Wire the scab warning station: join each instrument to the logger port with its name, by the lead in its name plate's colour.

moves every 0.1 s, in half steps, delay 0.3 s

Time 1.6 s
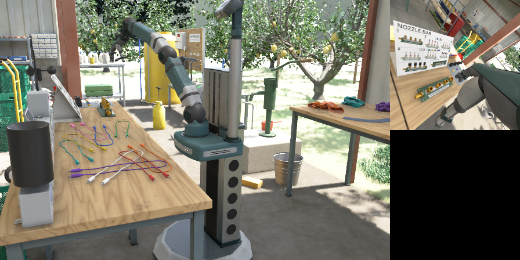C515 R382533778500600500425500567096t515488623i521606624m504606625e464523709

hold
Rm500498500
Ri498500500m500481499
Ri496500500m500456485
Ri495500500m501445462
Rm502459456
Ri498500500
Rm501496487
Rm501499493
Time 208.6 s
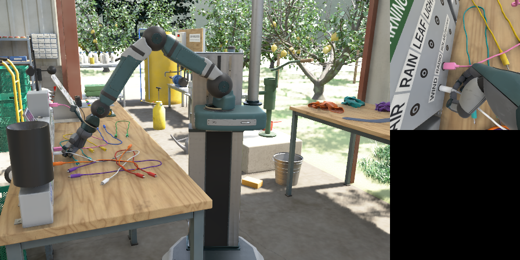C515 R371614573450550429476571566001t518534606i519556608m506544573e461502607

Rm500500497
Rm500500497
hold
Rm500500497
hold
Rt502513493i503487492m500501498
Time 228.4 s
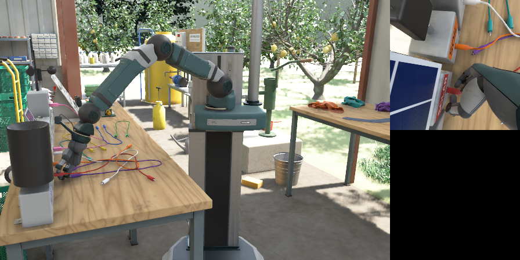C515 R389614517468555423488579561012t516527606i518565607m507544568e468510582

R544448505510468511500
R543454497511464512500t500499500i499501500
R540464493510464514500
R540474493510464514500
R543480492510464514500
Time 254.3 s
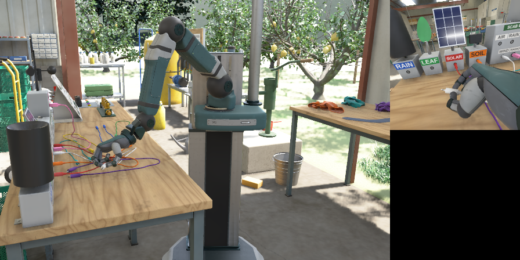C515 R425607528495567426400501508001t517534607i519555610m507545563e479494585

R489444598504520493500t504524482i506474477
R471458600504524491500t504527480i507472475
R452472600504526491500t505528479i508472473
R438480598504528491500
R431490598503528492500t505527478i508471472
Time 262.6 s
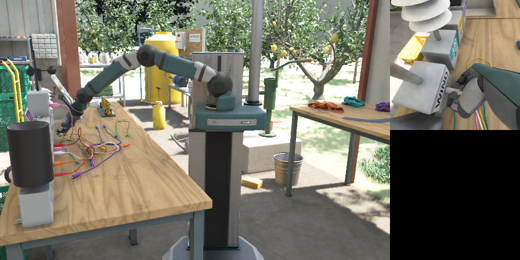C515 R338614640453569445476550583001t516535607i518556610m507545562e448520636

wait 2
R491500496t504515491i504482488
R499500497500500500500t501500500i500499500
R499500497t500498500i500502500
R499500497t500495500i500504500
R502500501t500491501i499509499m500499503
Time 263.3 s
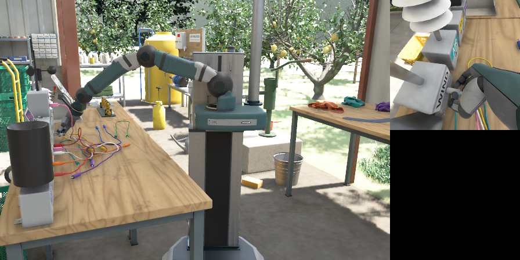C515 R338614640453569445477551583000t515535606i518557610m507545562e448521636

R504496505t501494500i499508498m500499506
R513482516500502500500t502499500i499505498m500500507
R526466526500504500500i500500499m500500506
R548452536500506500500m500500506
R566446541503504499500t501501500i500498500
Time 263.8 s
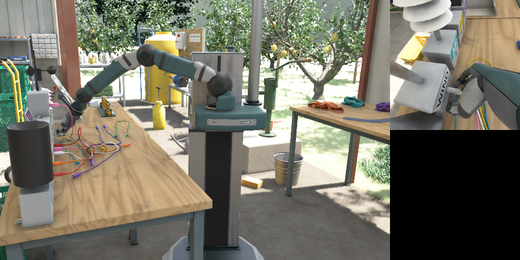C515 R338613640453569445477551583012t515528607i517565609m507544565e449520636

R585446538m500500503
R596450529506500499500t500499500i500501500
R601458510508492498500t500499500i500501500
R599466491513482499500
R585476469516472498500
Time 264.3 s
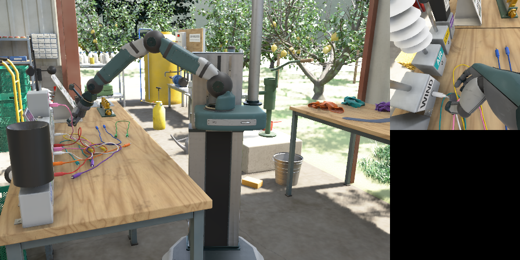C515 R351602649450569448479549585010t517529606i517565608m507544573e458503639

R564486456518468498500
R548494448518464498500
R539498447518464498500
R533498445517464499500
R530498446517464499500
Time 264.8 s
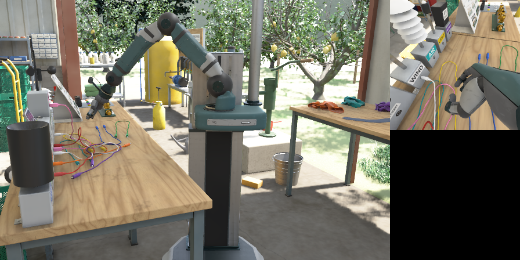C515 R374594646459575448465540585011t517528606i517566608m507544574e473486637

R527500448517464499500
R527502448517464499500
R525502450517466499500
R524502449516466501500
R523502450518466502500
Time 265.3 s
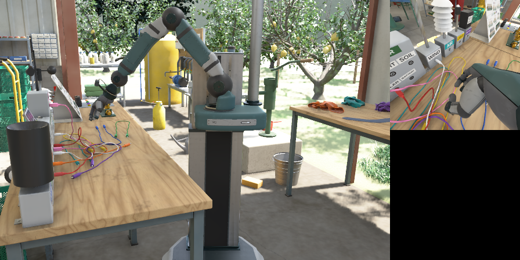C515 R384594633476584451440527575011t517528606i517566608m507544574e478481633

R523504450518464502500
R523504453518464502500
R522504452518466502500
R522504455518466502500
R524504456518466502500
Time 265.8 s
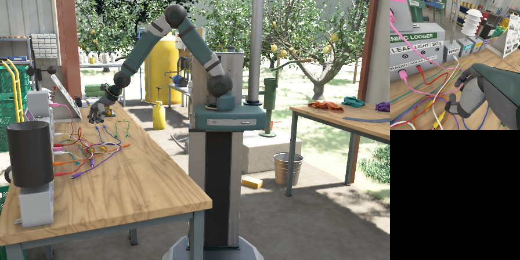C515 R390595622489591459419516557011t517528606i517566608m507544574e480479628

R524502456518466502500
R526502457517466504500
R524502459517466504500
R526504460518466505500
R523504460518464505500
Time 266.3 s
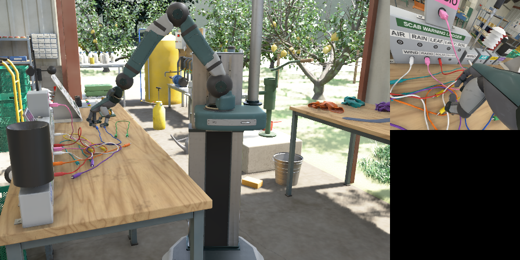C515 R397596611498596472405507531011t517528606i517566608m507544574e483478624

R525504461518466505500
R522504462518466505500
R522504462518466505500
R518504462518466505500
R515504462517466506500
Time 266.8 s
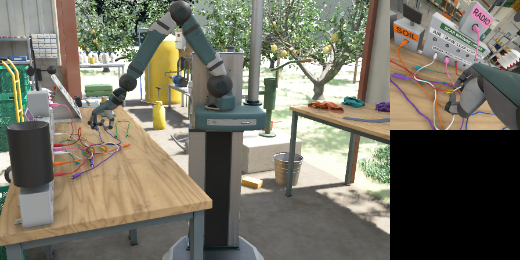C515 R403597602500599488400500501011t517528606i517566608m507544574e485476621

R512506463517466506500
R511508462517466506500
R505508460517466506500
R497510457517466506500
R483516453517466506500
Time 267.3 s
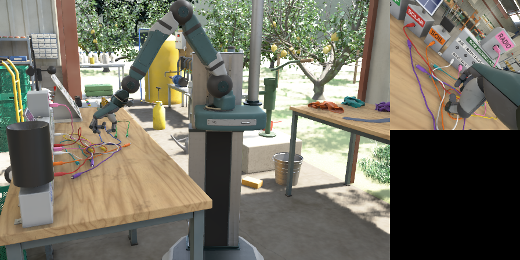C515 R407599594496600503404498471011t517528606i517566608m507544574e487476617

R466522447516468508500
R442530446513474506500
R430536450508482505500
R450526467
R480510487
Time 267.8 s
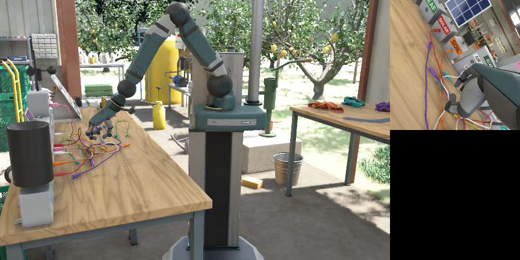C515 R404602584487598517417499444011t517528606i517566608m507544574e482480611

hold
hold
R475514486502498501500
R454528472502494501500
R450534470503494502500
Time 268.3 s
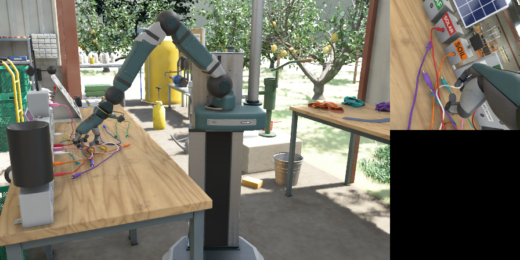C515 R394607577484597519422499437011t517528606i517566608m507544574e474487607

R462526478502496501500
R480514490502498501500
R493504496
hold
hold
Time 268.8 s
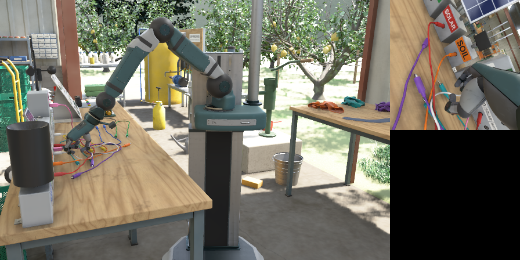C515 R385613572482596521424500434011t517528606i517566608m507544574e468494604

hold
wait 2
R503516492500498500500
R505530484
R507538485500498500500
R503534492500498500500
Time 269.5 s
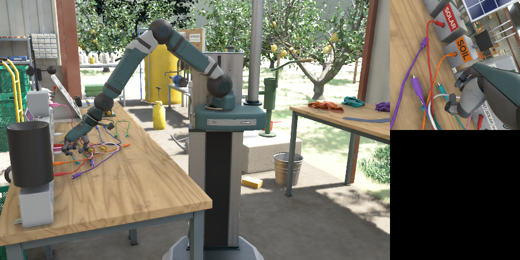C515 R384613572482596521425500434011t517528606i517566608m507544574e467495604

R502528497
R500522500
R498514503
R495506508500502500500
R493502510
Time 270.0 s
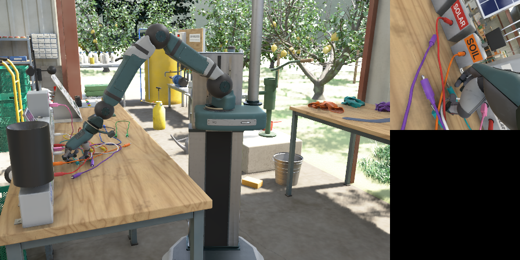C515 R385621569482596520426500433011t517528606i517566608m507544574e464500601

R493502510500502500500t500499501
hold
R498504503
Rt500504501i501495500
hold
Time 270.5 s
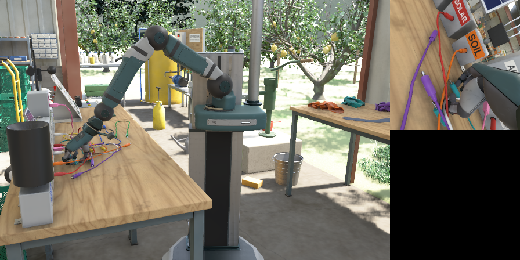C515 R384623571482596521425500434011t518529606i517566608m507544574e463501602

Ri500495500
Rt499498500i500495500
R498506499i500495500
Ri501494500
Ri501495500
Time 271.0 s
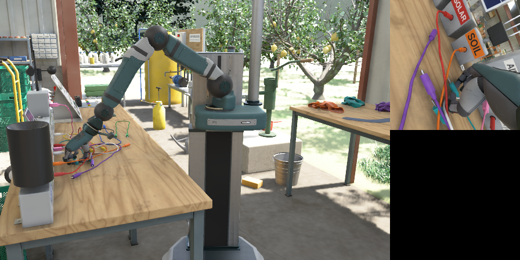C515 R384622572482596521425500434007t518531606i518561608m507544574e463501602

Ri501495500
Rt499500500i500499499
Rt500503500i500497498m500500499
Rt500506499i501496497m500500497
Ri501495498
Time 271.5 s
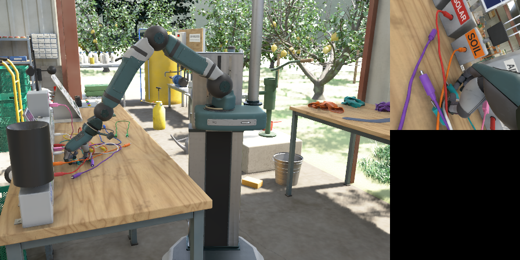C515 R384623571482596521425500434005t518529606i519554608m507544574e463501602

R500504500498502499500t500505498m500500497
R498504499493510496500i501493497m500500497
R497504501487520491500t500504498m500500497
R497504501483526489500t500504498i501492496m500500497
R499504502482530488500
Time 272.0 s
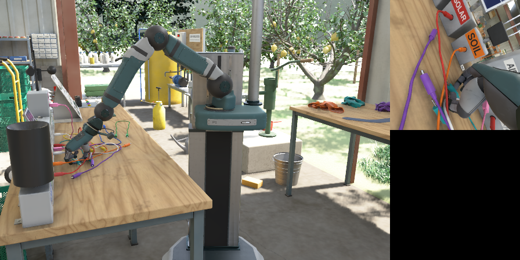C515 R384623572482596521425500434002t518532606i519555608m507544571e463501602

R499504502480532487500t501504498m500500497
R501504503480532490500
R502504501479530491500i502491496m500500497
R502504501479530491500
R502504501479530491500
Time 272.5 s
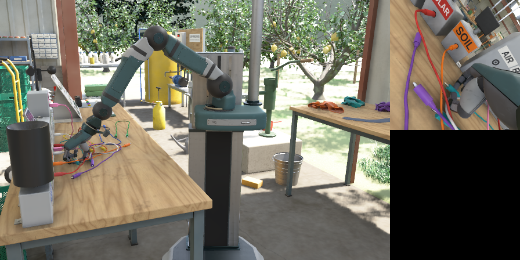C515 R384623571495599509412500452001t517534606i518555609m507544567e462501603

R503504502478530493500t502504497m500501499
R503504502477530495500
R503506502477532495500
R503506502476530496500
R503506502477530499500
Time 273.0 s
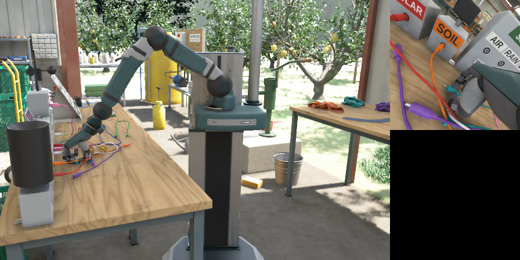C515 R384623571502600492403500477001t516534606i520555609m507544564e462501604

R503504502476530501500
R503504502474530500500
R503506502473528501500
R503506502475526503500
R503506502473526504500
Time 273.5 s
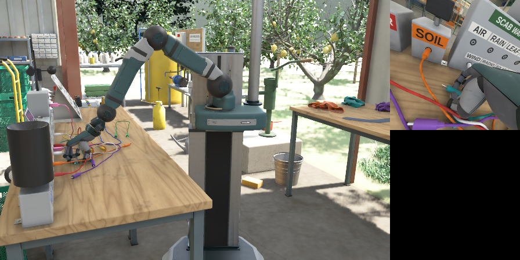C515 R384623570499596472400499502001t517534606i520555609m507545563e462501604

R503506502471526505500
R503506502468526508500
R504508501470524509500
R503508502470520509500
R505506503472518510500
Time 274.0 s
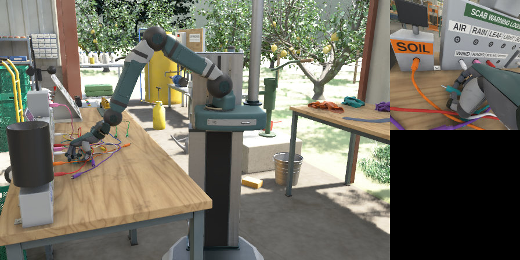C515 R384622569487587452403500525001t517534606i520555610m507545563e461502605

R504506505481512507500
hold
R502506504496504499500
hold
hold
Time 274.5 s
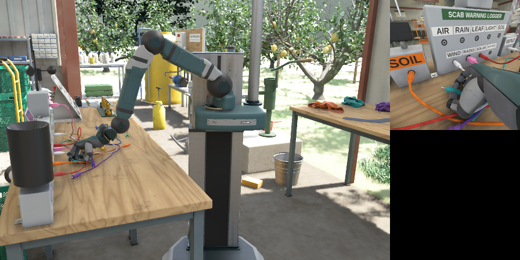C515 R384622569472573437408499539002t517534606i520556610m507545563e459506604

hold
hold
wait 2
R501482506t501508496i501488493
R501456506t502517490i503479485m500499502
R503424507497504498500t504526481i506472475
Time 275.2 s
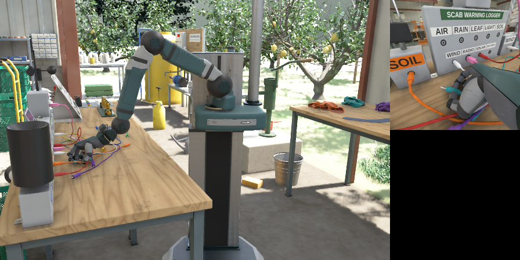C515 R384622568472572437408499540002t517534606i520556610m507545563e459506604

R504404505496504495500t504528479i507472474m499500500
R503404502492508490500t504526482i507474478m500501498
R502416501488512482500t503522485i505477482
R498436499485518476500t503523484i506476480
R494454498484520473500t504526481i507474477
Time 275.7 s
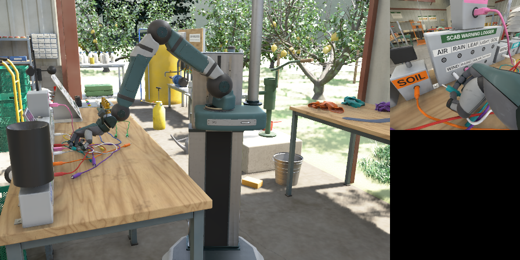C515 R385606569472572436409502542000t517534607i519554609m506544564e466496606

R494466498485522471500t504528478i507472474
R493472500485522471500t505529477i508471473
R494474501486524474500
R496474502486524474500
R498476503489526474500t504527479i507472474
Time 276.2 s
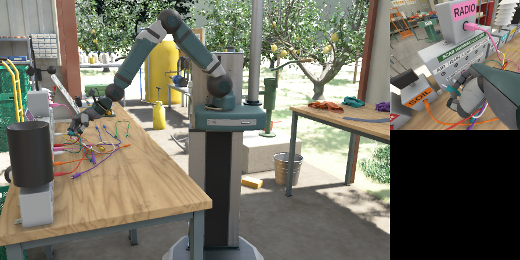C515 R384593569476568431421528554000t517535607i519554609m507545563e475485609

R498474503489526474500t503524482i506474478m500500499
R499476504489526474500t503521486i506477482m500501497
R502478504490528475500t502517489i504480486
R502482504490528475500t502514491i504482488m500500499
R501488506492528476500m500500501
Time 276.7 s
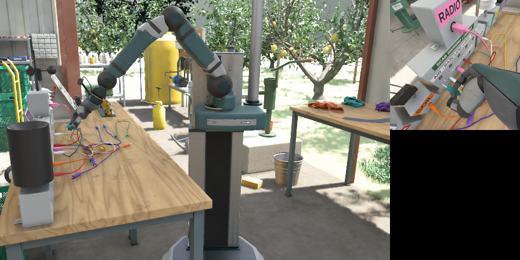C515 R383586569476565428444551565000t518535607i519554609m507545562e478483610

R498514503495526478500
R493540500496522481500
R480558494498514489500i504483488m500499501
R469562489499506494500
R465552487
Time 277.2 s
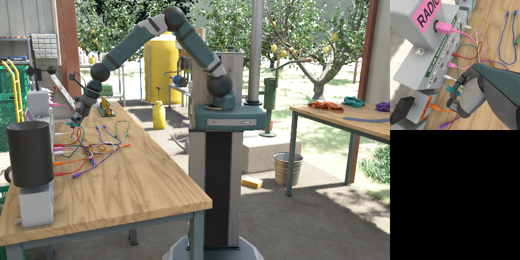C515 R383585570472566430472565571001t518534607i519554609m507546561e478483610

R470536488
R481518492m500500501
hold
R499500502
hold
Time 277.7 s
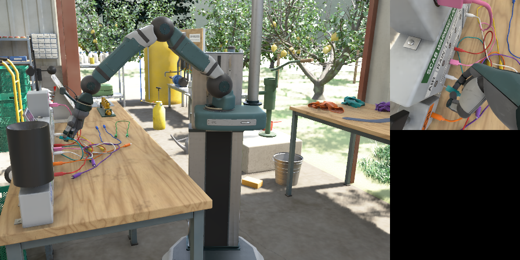C515 R376598567472566431478566572001t518534607i519554609m507545562e468493607

hold
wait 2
R498502499502496501500
R495504497503492502500
R491504496504490501500
R491502496504490501500
